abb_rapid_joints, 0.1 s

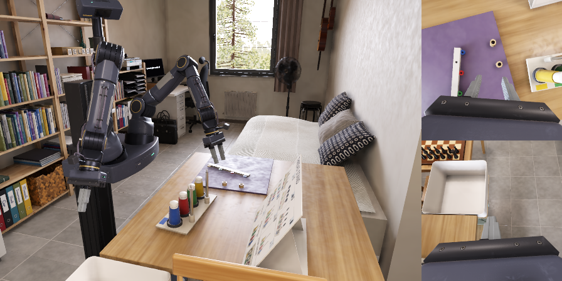R joints -11 26 -76 131 5 -5 26, 227 -543 955, 6 -53 -85, -99 -10 0, 0. L joints -9 48 13 97 -56 32 40, 541 35 939, 32 -13 -94, -35 -94 1, 46. Torso joints 575. Base. Camera 865 -1249 1465, -26 91 -31, 96 28 0
T_ROB_R: MoveAbsJ [-11.3,26.5,-76.2,131.1,5.4,-4.8,25.8], vmax, fine, tool0;
T_ROB_R: g_MoveTo 0.0;
T_ROB_L: MoveAbsJ [-9.3,48.1,12.8,97.2,-55.6,32.2,40.2], vmax, fine, tool0;
T_ROB_L: g_MoveTo 45.7;
Set_torso [574.7];
Set_base [0.0,0.0,0.0];

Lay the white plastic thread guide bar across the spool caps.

T_ROB_R: MoveAbsJ [-11.2,26.5,-76.1,131.1,5.4,-4.9,25.8], vmax, fine, tool0;
T_ROB_R: g_MoveTo 0.3;
T_ROB_L: MoveAbsJ [-2.8,48.2,12.3,98.4,-57.3,29.0,36.4], vmax, fine, tool0;
T_ROB_L: g_MoveTo 47.0;
Set_base [0.0,0.1,0.0];
